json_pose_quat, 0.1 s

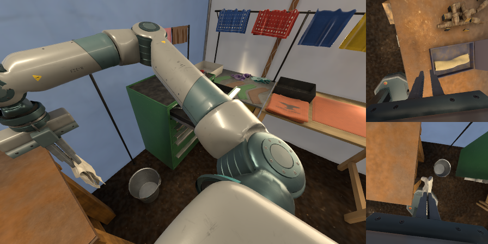R 507 -20 231, 1 1 -100, 0 -100 -1, 4. L 449 529 220, 21 0 -98, 98 0 21, 20. Base. Head -52 42. Camera 106 -63 592, 45 -59 -67, -79 -62 0
{"right": {"position": [0.507, -0.020, 0.231], "rotation": [0.003, -1.000, 0.000, -0.003], "gripper": 0.004}, "left": {"position": [0.449, 0.529, 0.220], "rotation": [0.076, 0.702, 0.704, 0.073], "gripper": 0.020}, "base": [0.000, 0.000, 0.000], "head": [-0.908, 0.734]}

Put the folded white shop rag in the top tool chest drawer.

{"right": {"position": [0.500, -0.084, 0.234], "rotation": [0.001, -1.000, 0.000, -0.001], "gripper": 0.005}, "head": [-0.906, 0.734]}
